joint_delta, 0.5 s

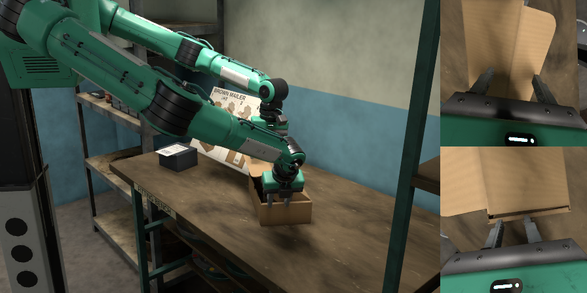R joints 60 27 -92 56 102 -52 -73, 671 -164 84, -1 43 -90, 100 2 0, 39. L joints 65 2 -83 54 70 -83 -38, 655 -30 184, -9 0 -100, -100 0 9, 75. Torso joints 914. Base. Camera 429 -1245 669, 6 94 -35, 100 -7 -1

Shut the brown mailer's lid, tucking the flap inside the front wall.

R498494498490499500500501 L484498489494467541506500 B500500500
